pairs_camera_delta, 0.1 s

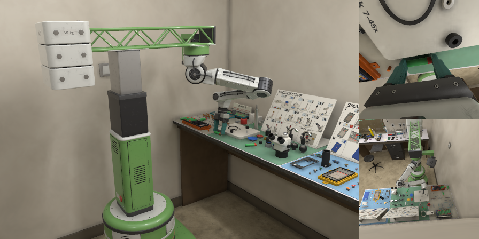R 259 75 2049, -15 98 16, 55 22 -81, 64. Base. Camera 671, -3 -96 -28

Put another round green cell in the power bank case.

position x=+0 y=-3 z=+0 rotation rx=+0.0 ry=+0.2 rz=+0.1 grip=-5 | base forward=+0 left=+0 turn_left=+0.0
